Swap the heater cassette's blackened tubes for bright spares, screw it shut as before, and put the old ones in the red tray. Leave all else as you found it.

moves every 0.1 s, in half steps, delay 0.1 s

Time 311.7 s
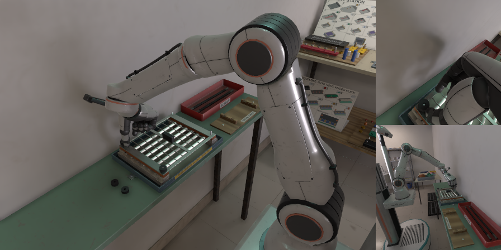C536 R446659458480598506529500596024t521534677i522598678m509562605r486557594l469555585e531548374

R458498512
R457500514t509505501
R467500509t511510500
R496500479t508512499
R525498454t503507499
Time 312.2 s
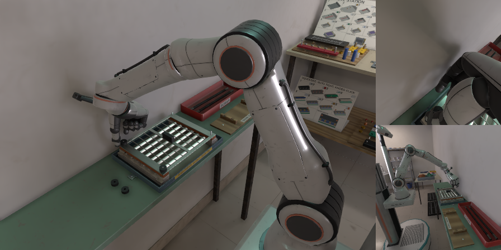C536 R437659460480598506528500596027t522532677i522598678m509562605r486557594l469555585e525552377

R549496476t499500500
R556496512t497498500
R529500526t497497500
R493500519t498500500
R467500513t499500500
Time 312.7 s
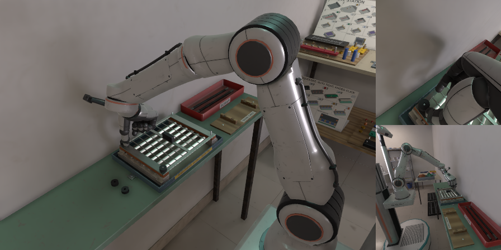C536 R446659458480598506529500596025t522534676i522598678m509562605r486557594l469555585e531548374

R458500512t503502500
R457500514t508505500
R467500509t511510500
R496498479t508512499
R525498454t504508499
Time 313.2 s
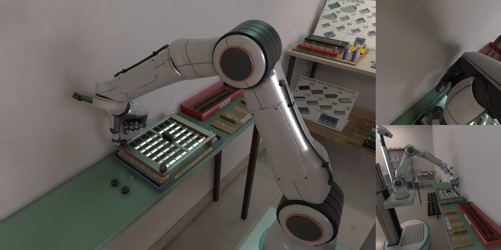C536 R437659460480598506528500596027t521531677i522598678m509562605r486557594l469555585e525552377

R549496476t499501500
R556498512t497498500
R529500526
R493500519t498500500
R467500513
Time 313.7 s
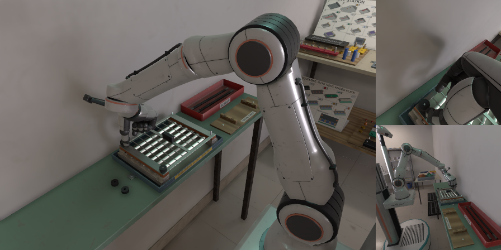C536 R446659458480598506529500596024t521534677i522598678m509562605r486557594l469555585e531548374

R458498512
R457500514t509504500
R467500509t512510500
R496500479t508512499
R519498451
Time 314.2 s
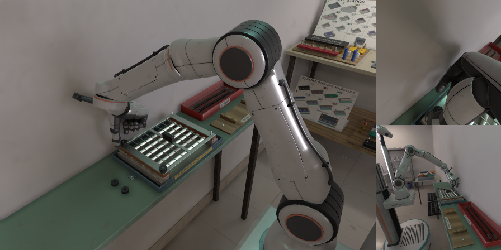C536 R437659460480598506529500596027t522531677i522598678m509562605r486557594l469555585e525552377

R523496458t499500500
Rt497498500
hold
hold
Rt499499500
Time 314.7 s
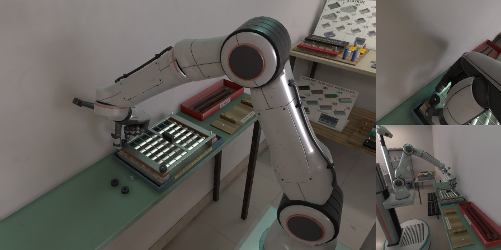C536 R440659454480598506529500596023t522536677i522598678m509562605r486557594l469555585e528549373

hold
R501498498
hold
hold
hold
R531498514
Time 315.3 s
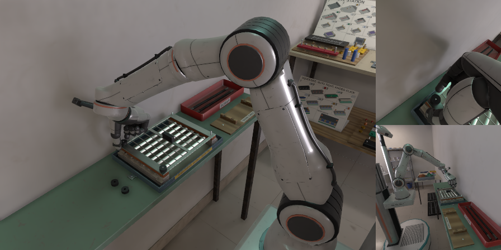C536 R439659453480598506529500596024t521535677i522598678m509562605r486557594l469555585e528550373

R554496527
R533496526
R493498517
R467500513
R458498512
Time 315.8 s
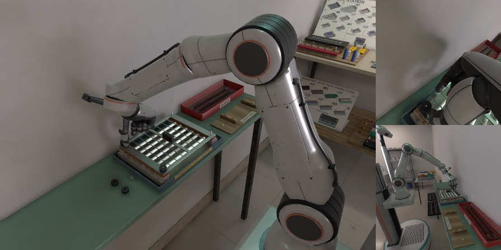C536 R444659458480598506529500596026t516533676i522598678m509562605r486557594l469555585e530549374

R458500512t508504500
R468502507t510509500
R496500479t507511499
R526496455t502505499
R549494476t499500500
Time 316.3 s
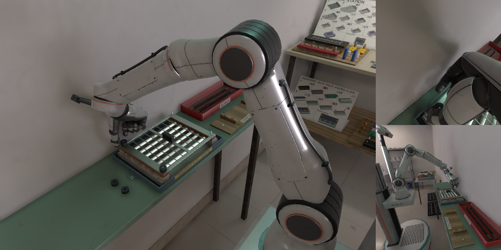C536 R438659457480598506529500596022t524536677i522598678m509562605r486557594l469555585e525551376

R556498512t497498500
R529500526
R494500518
R468500511
R458498512
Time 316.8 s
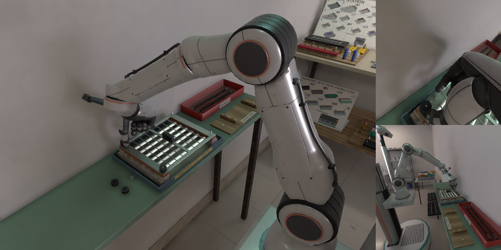C536 R444659458480598506529500596026t516533676i522598678m509562605r486557594l469555585e530549374

R457500514t508504500
R467500509t510509500
R496500479t506510499
R527498453t502504500
R550496474t498500500
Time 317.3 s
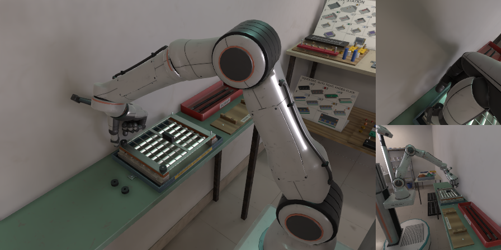C536 R438660457480598506529500596022t524536676i522598678m509562605r486557594l469555585e525551376

R556498512
R529500526t498498500
R493500519t499499500
R467498513
R458498512
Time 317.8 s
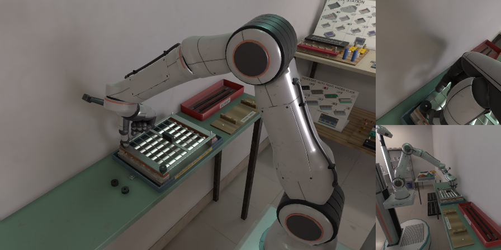C536 R444659458480598506529500596027t517532676i522598678m509562605r486557594l469555585e530549374

R458498512t508505500
R468500507t509510499
R496500479t506511499
R525498454t501504499
R550494474t499499500
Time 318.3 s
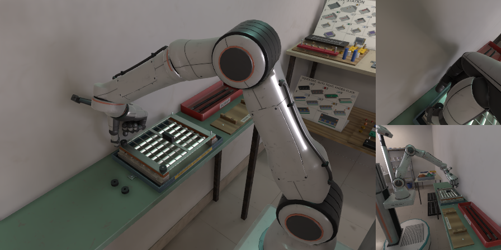C536 R438660457480598506529500596022t524537676i522598678m509562605r486557594l469555585e525551376

R557498513t498498500
R529500526
R493500519t499499500
R467498513
R458498512t503501501
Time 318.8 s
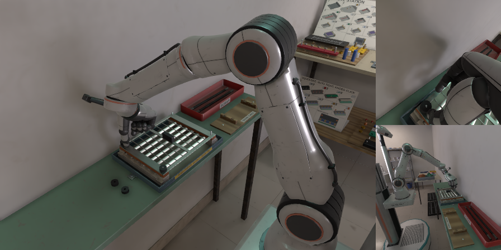C536 R444659458480598506529500596026t516532676i522598678m509562605r486557594l469555585e530549374

R458500512t508505501
R468500507t509510500
R496500479t506511499
R525498454t502505499
R550496474t499500500
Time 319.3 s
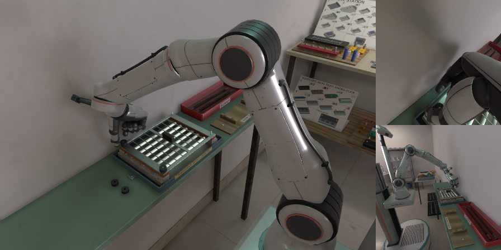C536 R438660457480598506529500596022t524537677i522598678m509562605r486557594l469555585e525551376

R556496512t498497500
R529500526t498497500
R493500519
R467500513t499500500
R458498512t503502500
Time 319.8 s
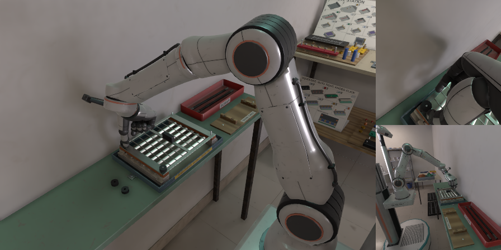C536 R444659458480598506529500596027t517532677i522598678m509562605r486557594l469555585e530549374

R457500514t507506500
R470500508t509510499
R496498479t506511499
R526496452t502505499
R550496474t499499500
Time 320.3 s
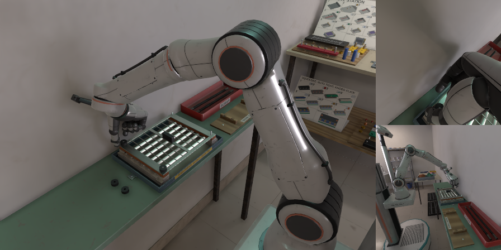C536 R438660457480598506529500596022t524537676i522598678m509562605r486557594l469555585e525551376

R556498512t498497500
R529500526t498497500
R492500518t498499500
R467500513
R458500512t503502501
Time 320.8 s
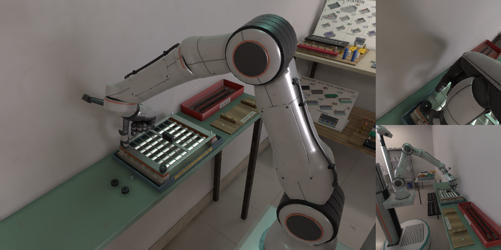C536 R444659458480598506529500596027t517532676i522598678m509562605r486557594l469555585e530549374

R458500512
R468500507t509510500
R496498479t506510499
R521498452t502505499
R523496460t499500500
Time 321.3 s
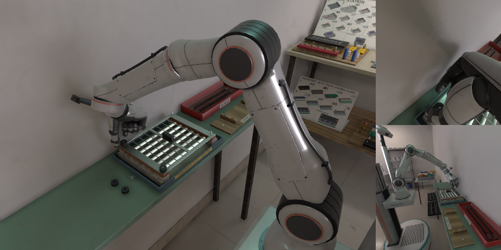C536 R438660457480598506529500596022t524537677i522598678m509562605r486557594l469555585e525551376

R509498484t498498500
hold
Rt499498500
R508498502t499499500
R530498515
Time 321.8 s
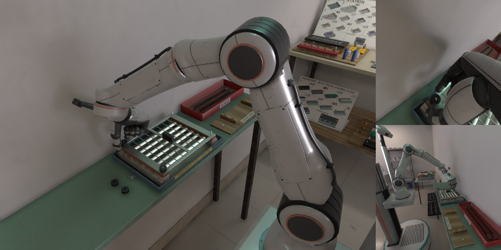C536 R439660453480598506529500596024t522535677i522598678m509562605r486557594l469555585e528550373

R548498528
R529496526
R493498517
R467500513
R457498514
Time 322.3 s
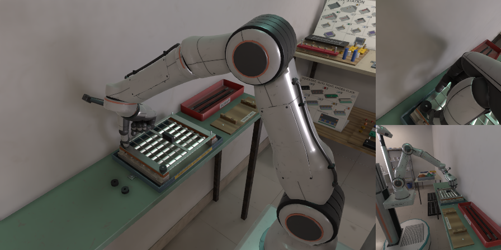C536 R444660458480598506529500596027t516532677i522598678m509562605r486557594l469555585e530549374

R458498512t508506500
R468500507t510511499
R496500479t507511499
R525498454t502504499
R550496474t498499500
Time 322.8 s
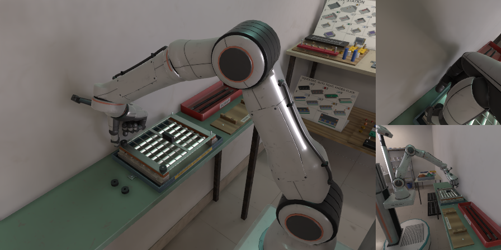C536 R438660457480598506529500596022t524537676i522598678m509562605r486557594l469555585e525552376

R557498510
R529500526
R492498518t499499500
R467498513
R457500514
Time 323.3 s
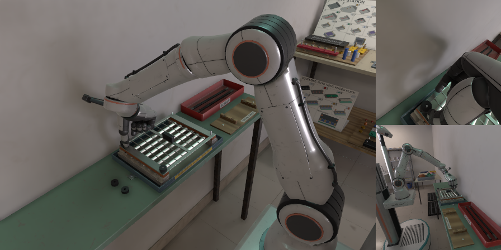C536 R444660458480598506529500596027t516532676i522598678m509562605r486557594l469555585e530549374

R460500513t508506500
R468500507t509511500
R496498479t506511499
R525498454t502505500
R550496474t499499500
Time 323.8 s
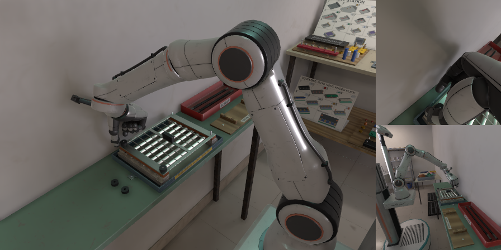C536 R438660457480598506529500596022t524537676i522598678m509562605r486557594l469555585e525552376

R556498512t497497500
R529500526
R493500519
R467498513t500501500
R458498512t504503500
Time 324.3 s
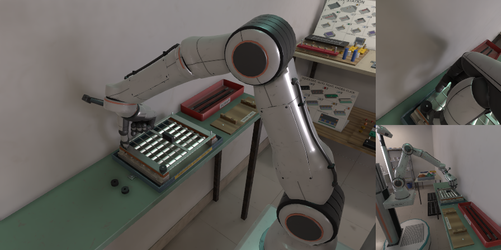C536 R444660458480598506529500596027t516531676i522598678m509562605r486557594l469555585e530549375

R460500513t508506500
R470500508t509511499
R496498479t506511499
R525498454t502505499
R550496474t499499500
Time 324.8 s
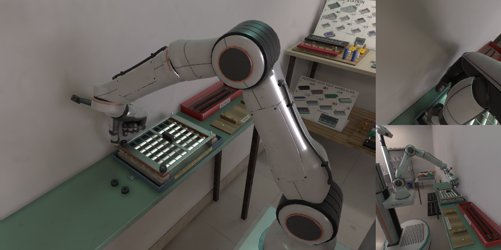C536 R438660457480598506529500596021t524537676i522598678m509562605r486557594l469555585e525552376

R556498512t497497500
R529500526t497497501
R492500518
R467500513
R458498512
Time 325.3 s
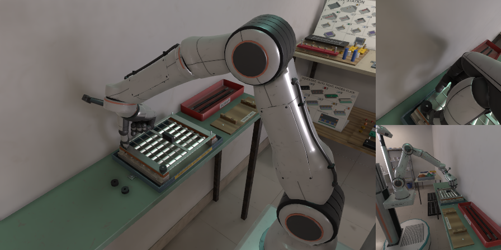C536 R444660458480598506529500596027t516532677i522598678m509562605r486557594l469555585e530549375

R460500513t508506500
R467500509t510510499
R496500479t506511498
R525498454t502505499
R552496475t498500500
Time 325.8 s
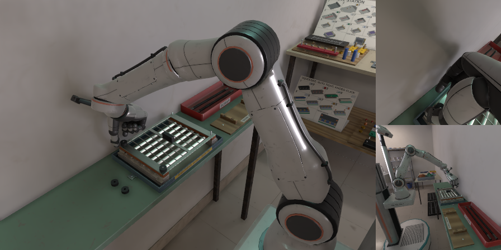C536 R438660457480598506529500596022t524537676i522598678m509562605r486557594l469555585e525552376

R557496513t498497501
R529500526t498497500
R492500518
R468500511t500501500
R458498512
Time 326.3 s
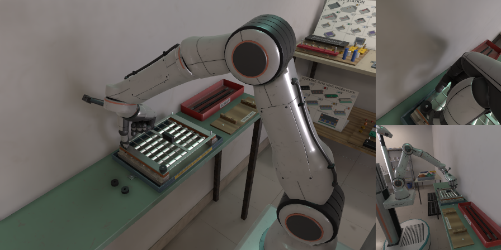C536 R444660458480598506528500596027t516531676i522598678m509562605r486557594l469555585e530549375

R457500514t508506500
R467500509t509511499
R496500479t506511499
R526498452t502504500
R550496474t499499500
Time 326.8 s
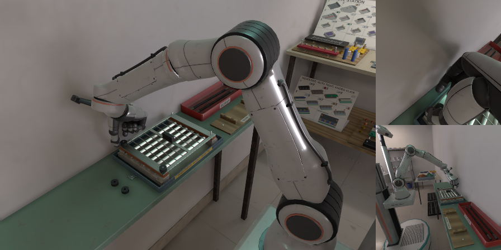C536 R438660457480598506529500596021t524537676i522598678m509562605r486557594l469555585e525552376

R555496514t498497500
R529500526t498498500
R493500519t498500500
R467500513
R458500512
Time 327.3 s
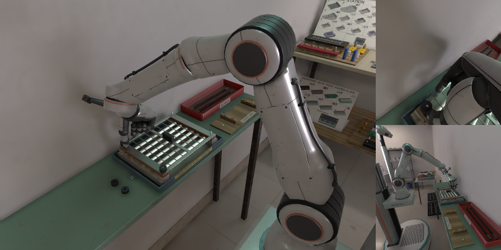C536 R444660458480598506528500596027t516531677i522598678m509562605r486557594l469555585e530549375

R457500514t508506500
R469500510t510511499
R496498479t507512499
R520498449t501503500
R522496459t498499500
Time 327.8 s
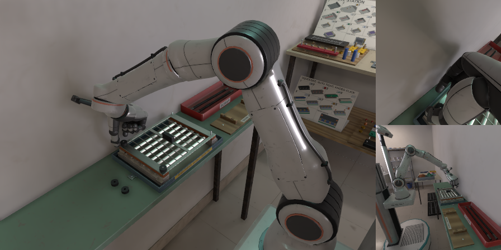C536 R437660457480598506529500596021t524538676i522598678m509562605r486557594l469555585e525552376

R509498484t498497500
Rt498498500
hold
hold
R532498516
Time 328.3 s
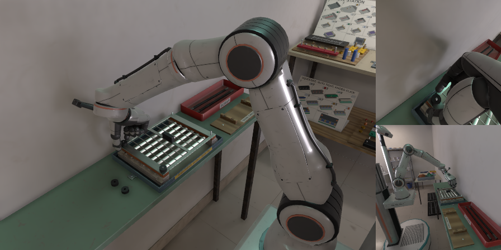C536 R439660453480598506529500596024t521535676i522598678m509562605r486557594l469555585e527550373

R553498529
R533498526
R494498518
R467500513
R459500515
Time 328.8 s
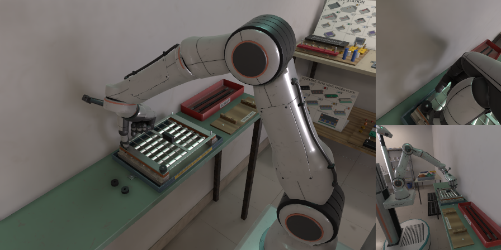C536 R444660458480598506529500596027t516532676i522598678m509562605r486557594l469555585e530549375

R457500514t509505500
R465500508t515509500
R493498480t515514499
R519498451
R522496459t499500500
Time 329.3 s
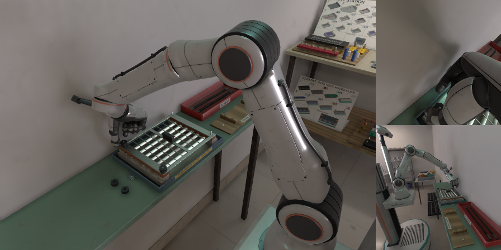C536 R438660457480598506529500596021t525537676i522598678m509562605r486557594l469555585e525552376

Rt496497500
Rt495497500
Rt497498500
R503496499
R503486499
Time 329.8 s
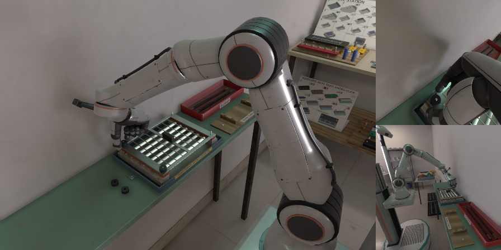C536 R439660454480598506529500596023t522535676i522598678m509562605r486557594l469555585e527550374

R502474497
R501460487
R498454471
R494466443
R490488418
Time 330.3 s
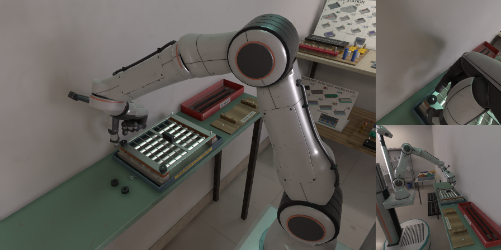C536 R439652449480598506529500596023t521535676i522598678m509562605r486557594l469555585e531548371

R489500403
R491502397
R493508398
R492518403
R492538426
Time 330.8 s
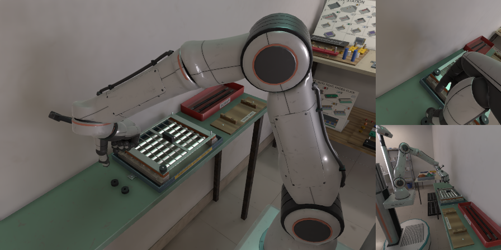C536 R436652423480598507529499596023t521535676i522598678m509562605r486557594l469555585e533545363

R496558451
R500554477
R502534492
R503512499
hold
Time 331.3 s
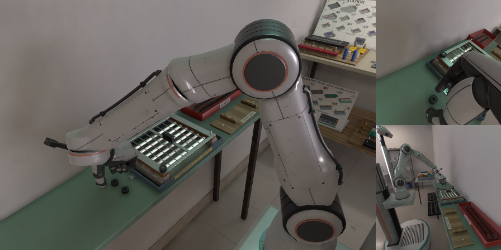C536 R435664414480598507529499596023t521535676i522598678m509562605r486557594l469555585e529547361

hold
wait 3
R502500501
hold
hold
hold
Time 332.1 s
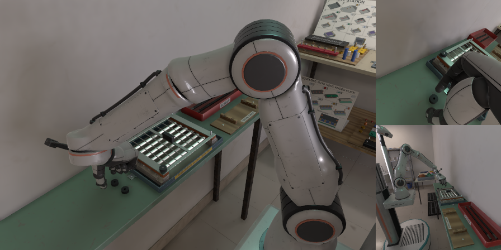C536 R435664414480598506529500596023t521535676i522598678m509562605r486557594l469555585e528547361

R506502506
R510506515
R513514521
R514522524
R510528518
R506526506500500500500
